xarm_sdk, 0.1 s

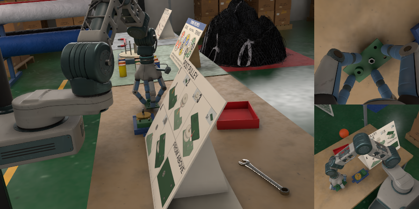R 465 286 34, 0 -1 -100, -100 7 0, 36, tips 0 -27 157, 54 0 157, 0 27 156, -51 0 158. Base. Camera 175 -928 471, 24 91 -35, 96 -28 -8
arm.set_servo_cartesian([464.9, 286.0, 34.0, 179.7, -0.3, -94.1])
arm.set_gripper_position(189)
arm.move_thumb(0.0, -27.4, 157.0)
arm.move_index(54.2, 0.0, 157.3)
arm.move_middle(0.0, 27.2, 156.2)
arm.move_ring(-51.3, 0.0, 157.6)
base.move(0.0, 0.0, 0.0)

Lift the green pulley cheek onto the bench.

arm.set_servo_cartesian([464.8, 284.7, 21.9, 179.9, -0.1, -94.2])
arm.set_gripper_position(110)
arm.move_thumb(0.0, -17.0, 152.7)
arm.move_index(40.7, 0.0, 155.5)
arm.move_middle(0.0, 13.7, 150.6)
arm.move_ring(-30.0, 0.0, 153.2)
